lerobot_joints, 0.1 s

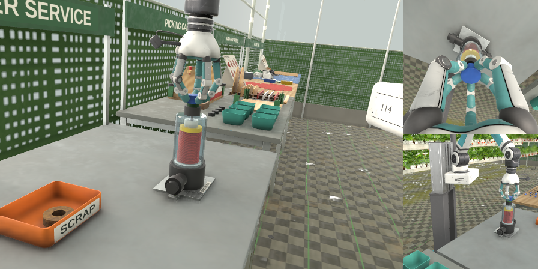R joints 38 26 106 0 48 102, 469 -318 231, 0 0 -100, -77 -64 0, 33, tips 0 -25 145, 24 -9 145, 15 19 145, -14 19 145, -24 -8 145. Torso joints 716. Base. Camera 545 454 353, -13 -96 -27, -99 11 9
{"j1.pos": 38.0, "j2.pos": 26.0, "j3.pos": 105.7, "j4.pos": 0.2, "j5.pos": 48.3, "j6.pos": 102.3, "grip.pos": 21, "thumb_x.pos": 0.0, "thumb_y.pos": -25.2, "thumb_z.pos": 145.3, "index_x.pos": 24.3, "index_y.pos": -8.8, "index_z.pos": 145.1, "middle_x.pos": 15.5, "middle_y.pos": 19.2, "middle_z.pos": 145.2, "ring_x.pos": -13.9, "ring_y.pos": 19.5, "ring_z.pos": 145.5, "little_x.pos": -24.0, "little_y.pos": -8.1, "little_z.pos": 145.2, "t1.pos": 715.9, "forward.pos": 0.0, "left.pos": 0.0, "turn_left.pos": 0.0}

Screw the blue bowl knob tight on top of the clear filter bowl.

{"j1.pos": 38.0, "j2.pos": 26.1, "j3.pos": 105.5, "j4.pos": 0.2, "j5.pos": 48.4, "j6.pos": 102.3, "grip.pos": 12, "thumb_x.pos": 0.0, "thumb_y.pos": -17.2, "thumb_z.pos": 141.3, "index_x.pos": 13.8, "index_y.pos": -3.8, "index_z.pos": 140.1, "middle_x.pos": 7.5, "middle_y.pos": 11.7, "middle_z.pos": 140.2, "ring_x.pos": -8.4, "ring_y.pos": 10.0, "ring_z.pos": 140.5, "little_x.pos": -13.0, "little_y.pos": -7.1, "little_z.pos": 140.2, "t1.pos": 715.9, "forward.pos": -0.2, "left.pos": 0.1, "turn_left.pos": 0.0}
